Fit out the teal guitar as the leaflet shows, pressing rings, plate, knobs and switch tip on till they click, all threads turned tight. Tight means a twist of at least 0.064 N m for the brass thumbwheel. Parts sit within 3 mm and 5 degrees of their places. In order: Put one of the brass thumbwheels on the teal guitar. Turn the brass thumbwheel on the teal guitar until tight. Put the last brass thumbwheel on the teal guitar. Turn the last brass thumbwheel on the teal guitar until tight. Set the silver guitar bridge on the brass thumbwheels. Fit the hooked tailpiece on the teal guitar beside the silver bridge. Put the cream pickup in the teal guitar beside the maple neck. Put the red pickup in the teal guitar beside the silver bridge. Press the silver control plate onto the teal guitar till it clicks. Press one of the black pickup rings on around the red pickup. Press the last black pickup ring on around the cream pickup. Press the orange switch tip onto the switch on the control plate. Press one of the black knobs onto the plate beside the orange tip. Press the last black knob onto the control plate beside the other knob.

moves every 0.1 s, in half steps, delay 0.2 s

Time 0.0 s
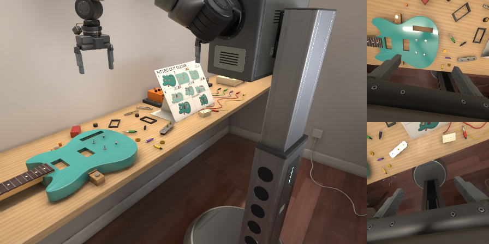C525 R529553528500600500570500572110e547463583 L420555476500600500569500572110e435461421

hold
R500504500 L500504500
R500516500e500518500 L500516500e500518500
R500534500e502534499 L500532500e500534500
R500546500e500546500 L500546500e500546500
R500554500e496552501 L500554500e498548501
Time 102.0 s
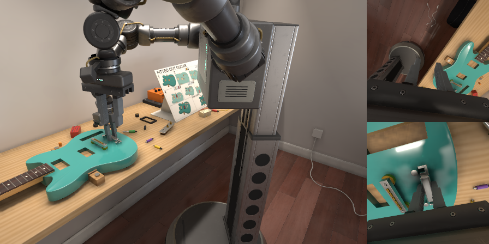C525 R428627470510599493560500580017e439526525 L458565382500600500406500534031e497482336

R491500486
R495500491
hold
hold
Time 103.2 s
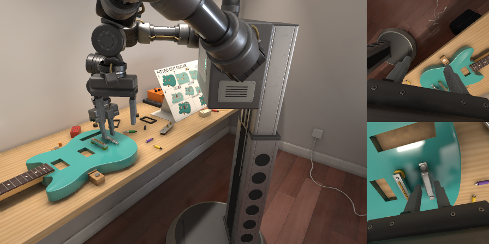C525 R426620468510599493561500580028e440522523 L458572398500600499400500494080e486481345

R521432579503504501500 L504544599500426500500e424512591
R522442591503504501500 L502544600500424500500e428518598
R525450595503504501500e515450589 L500544601501426502500e435522600
R525450595503504501500 L502544600503426501500e442526602
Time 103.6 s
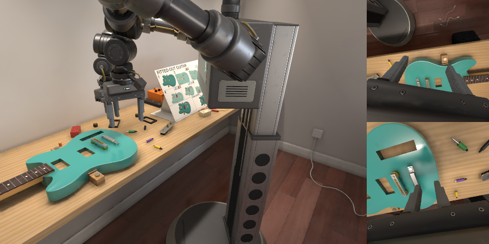C525 R430604482507600493563501578028e440509538 L459582419501600499418500442082e469482364

R525450595503504501500 L503544597503426501500
R526450597505504503500 L503544596500426500500
R526452597 L501540590500432500500
R524450597503504501500 L502532573500446500500
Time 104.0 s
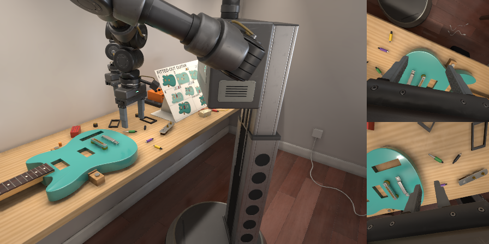C525 R435593502505600495565501576028e444499558 L460592440500600500461500408082e456487386

R524450595503504501500 L501522550501462502500
R525450595504504501500 L501510525503480501500
R525450593505504503500e563468581
R525450593505504503500e569470579
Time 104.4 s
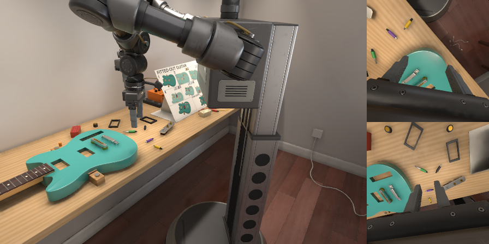C525 R441582523503600496567501574028e454492578 L460598454500600499496499400082e451494403

R525450595503504501500e575478577
R525452593503504501500e578474568
R522454590504504501500e577472558
R517464568503504501500e559486540
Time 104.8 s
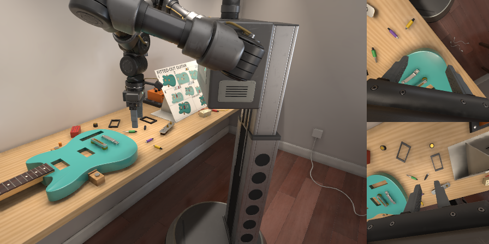C525 R446572543501600498569501572028e469486596 L460598454500600500497500400082e450495404

R512474544e543494531
R505488523e521498514
R500496506502500499500e503498501
hold
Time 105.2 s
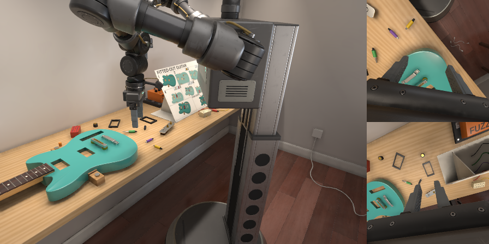C525 R450565556500600499571501571028e483483606 L460598454500600500496500400082e450495404

hold
hold
B500500496
L500500500 B500500490
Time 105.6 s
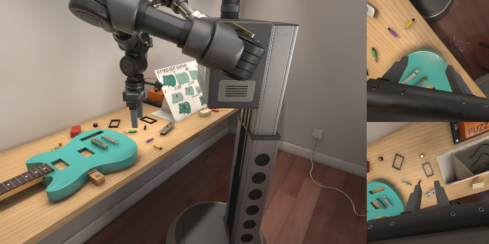C525 R450565557500600500570500571028e484482606 L460598454500600500496500400082e450495404

B500500482
B500500474
R503500503 B500500466
R503500503 B500500460
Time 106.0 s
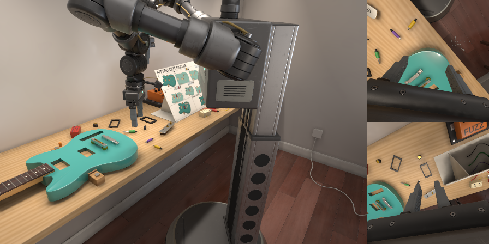C525 R453565560500600500573500568028e487482608 L459598458500600500493500400082e448495406

L501500502 B500500454
B500500449
B500500443
B500500438
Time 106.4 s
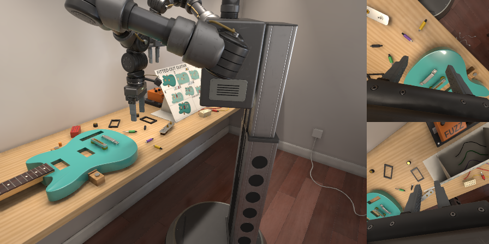C525 R465565573500600500581500558028e504482615 L458598471500600500480500402082e441495420

R503500501 B500500433
B500500428
L503498501 B500500426
B500500423
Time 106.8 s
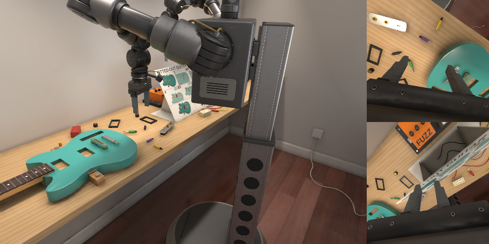C525 R486565589500600500591500541028e532483622 L459598489501600500461500408082e433495442

B500500421
L500500500 B500500419
B500500417
R502500499500502500500 B500500418
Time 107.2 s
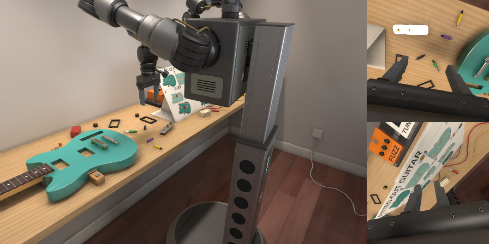C525 R516565601500600500598500518028e567483623 L465598512501600500440500420082e429495471

B500500418
B500500420
R499498498 B500500422
B500500424
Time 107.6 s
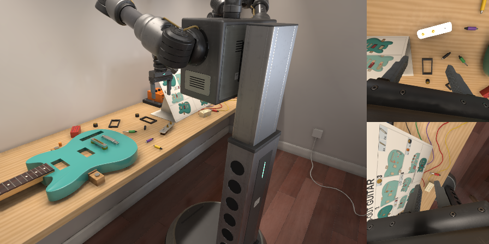C525 R549565607500600500600500492028e604483615 L478598533500600500422500438082e432495503

B500500427
B500500430
B500500435
B500500440
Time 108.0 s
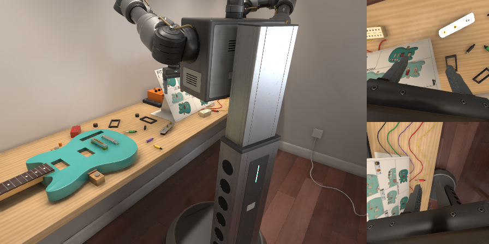C525 R580565605500600500595500469028e636483600 L493598549500600500410500457082e442495531

B500500446
L497500499 B500500452
R498500501 B500500458
L497500499 B500500464
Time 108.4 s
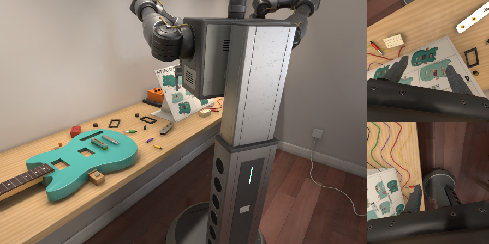C525 R603565598500600500588500453028e658483582 L508598559500600500403500474082e455495551

B500500471
R497498499 B500500479
B500500487
R496500501500498500500 L497500499 B500500493
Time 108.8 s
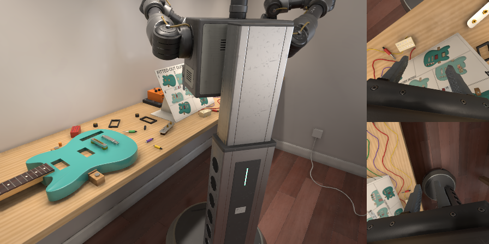C525 R615565592500600500583500444028e669483569 L516598563500600500401500484082e464495562

R496500501
hold
hold
hold
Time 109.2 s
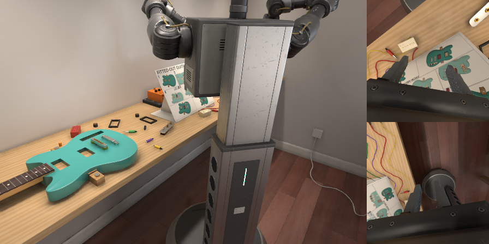C525 R617565591500600500582500443028e672483567 L518598563500600500401500486082e466495564

L516514503500484500500
L534530508500466500500
L555548516501446502500
L569562520501432502500
L567576519500436500500
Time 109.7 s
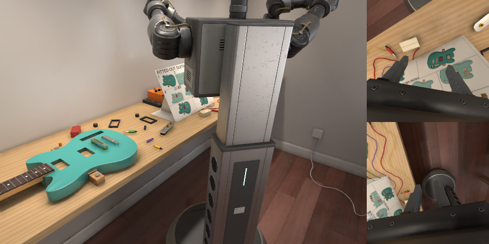C525 R616564591500600500582500443028e672483567 L521601564500600500403500474082e470498566

L553580515500448500500
L530568507502468499500e535560510
L511550503502486499500e516536505
L502526499
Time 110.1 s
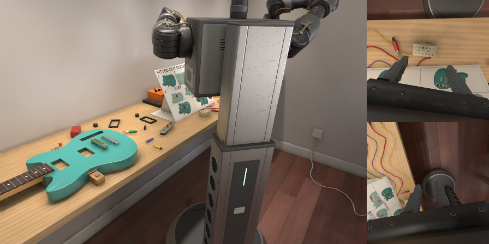C525 R617565591500600500582500443028e672483567 L535616568499600499425499434082e483514571

L500508500
hold
L500500500
L500502500
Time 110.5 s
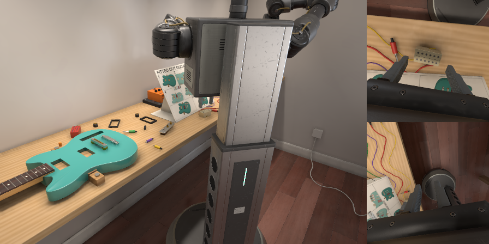C525 R617565591500600500582500443028e672482567 L536623568500600500429500430082e486519571

L500516500
L500530500
L500538500
L500536500
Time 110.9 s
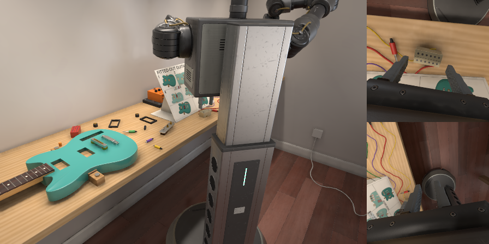C525 R617565591500600500582500443028e672483567 L536626568500600500429500430082e486520571

L499534498
L500528500
L500516500
hold
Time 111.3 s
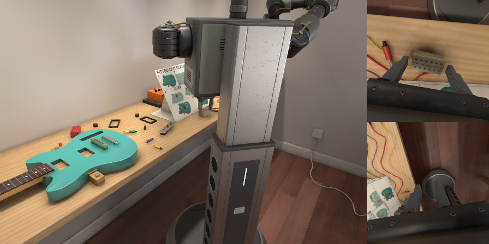C525 R617565591500600500582500443028e672483567 L536633568500600500429500430082e487527572

hold
L500500500499500498476
hold
hold
hold
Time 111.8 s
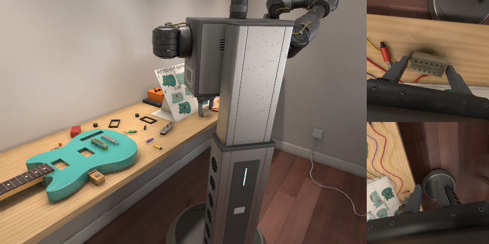C525 R617565591500600500582500443028e672483567 L536635569500600500429500430082e487529572

hold
hold
L500482500
L500460500
L499436498
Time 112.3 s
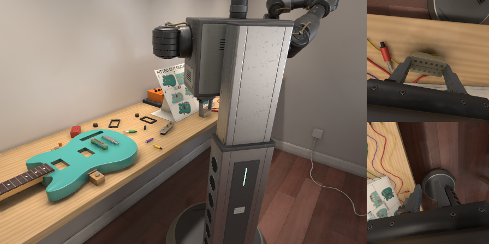C525 R617565591500600500582500443028e672483567 L536635569500600499429500430067e487529572

L497418497e494430495
L489410497
L477410495
L463414489
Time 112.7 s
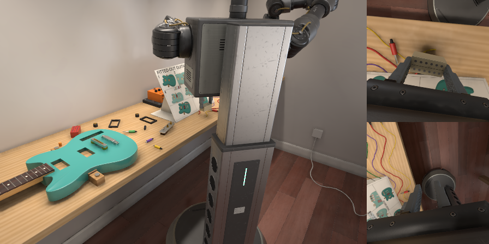C525 R617565591500600500582500443028e672483567 L536622568501600500429500430067e485519571

L450422486
L441430485
L440442483
L452456486
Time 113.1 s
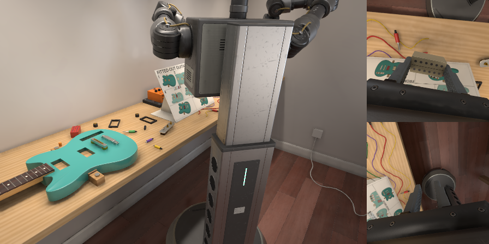C525 R617565591500600500582500443028e672483567 L529604567501600500429500430067e475503568

L468470491e471470482
L484486497
L495496497
hold
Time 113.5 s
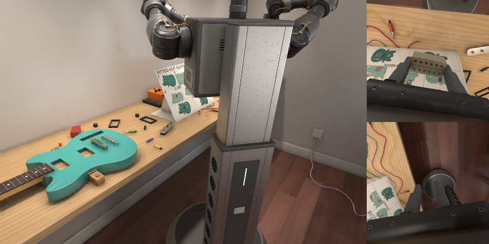C525 R616565591500600500582500443028e672483567 L518594564501600500429500430067e464495563

hold
hold
B500500506
B500500517
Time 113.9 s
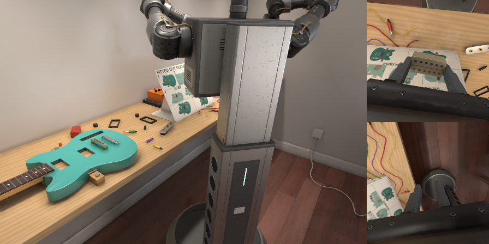C525 R617565591500600500582500443028e672483567 L518593563501600499429500430067e464494563

B500500531
B500500542
R494498500 L496500499 B500500552
B500500560
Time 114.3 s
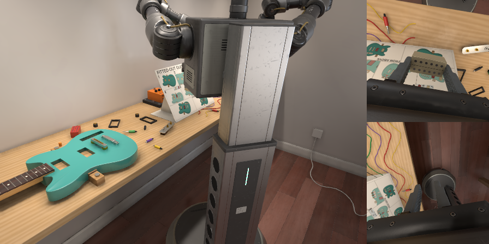C525 R609565595499600500586500449028e667483572 L512593561500600499433500425067e460494559

R497500499 L497498499 B500500567
R498500501 B500500572
B500500575
B500500574
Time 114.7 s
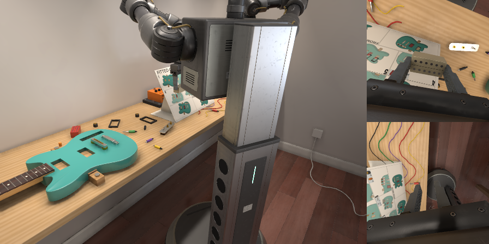C525 R585565603500600500594500466028e647482591 L496593551501600500449500414067e446494540

B500500574
L501500497501498502500 B500500571
B500500564
L502498499500500500500 B500500557
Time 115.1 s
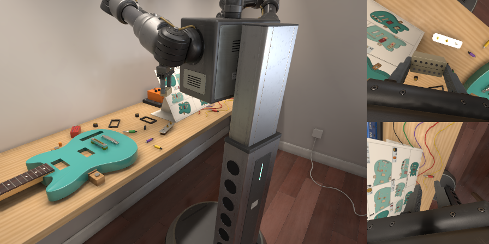C525 R554565607500600500599500488028e618482610 L480593536501600500470500405067e434494514

B500500548
R502500499 B500500537
R504500499 B500500526
R504500501 L503498501 B500500514
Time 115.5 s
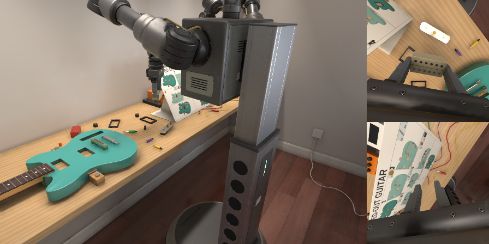C525 R532565605500600500600500505028e593482619 L471593523501600500486500401067e429494492

R505500503 L503498503
hold
hold
hold
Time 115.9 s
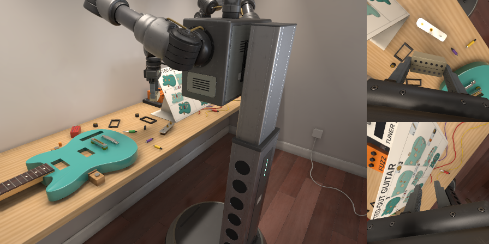C525 R527565604500600500600500509028e585483621 L469593520501600500490500400067e428494485

hold
L486502481500494500500
L472506463500488500500
L454510439500482500500
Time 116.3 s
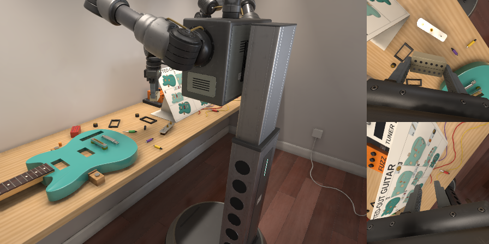C525 R528565605500600500600500508028e586483621 L469593520500600500490500400067e428494486

L440512422500478500500
L433514412500476500500e451508402
L432514410500474500500
L433512412498474501500
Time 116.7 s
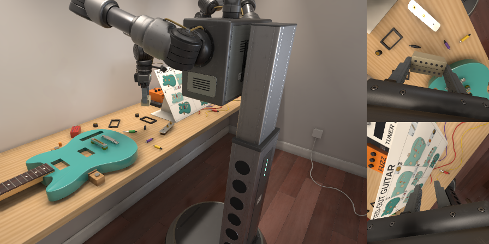C525 R528565605500600499600500508028e586483621 L458596506501600500505500400067e420496473

L433512412498474501500
L433514412498474501500
L433514412501474502500e484520375
L433514412501474502500e495518376
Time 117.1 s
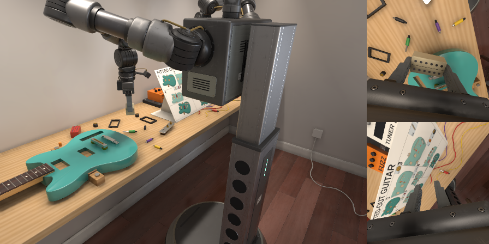C525 R528565605500600499600500508028e586483621 L443599487501600500524500403067e411500449

L433514412498474501500e503518377
L435514413498474501500e512522383
L435512413500474500500e521524380
L433512412500474500500e528526389
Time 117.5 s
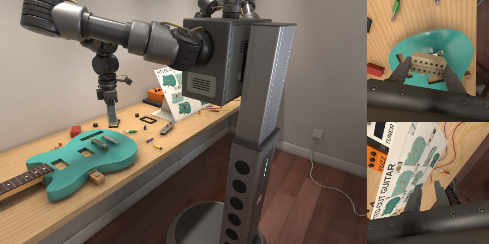C525 R528565604500600500600500508028e586483621 L429602468501600500543500410067e409504421

L433514414498474501500
L431514413499472503500
L433514412499474503500
L433514414501474502500
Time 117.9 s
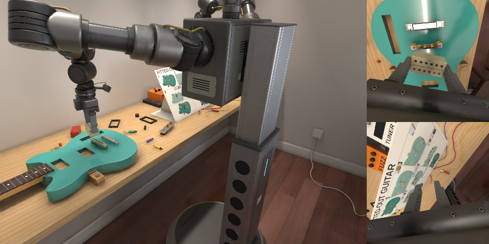C525 R528565604500600500600500508028e586483621 L414605450501600500560500420067e414510397

L434516416500474500500
L441530424498476501500
L449544436499480503500
L467550462499488503500e505532488
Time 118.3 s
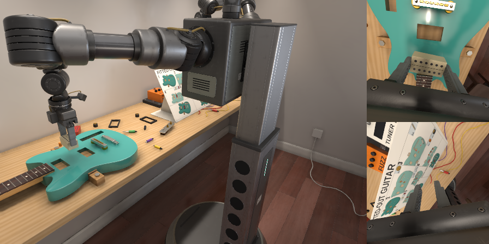C525 R528565604500600500600500508028e586483621 L400609431501600501574500433067e422517381

L485544486
L497528497
hold
hold
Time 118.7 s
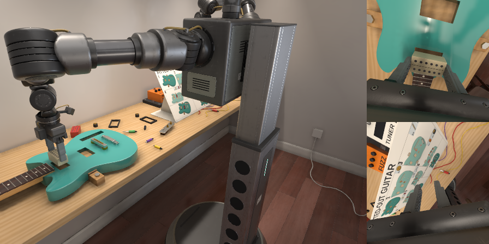C525 R528565604500600500600500508028e586483621 L394619424500600500579500439067e423523378

hold
L501510504
L503520503500498500500
L503524501
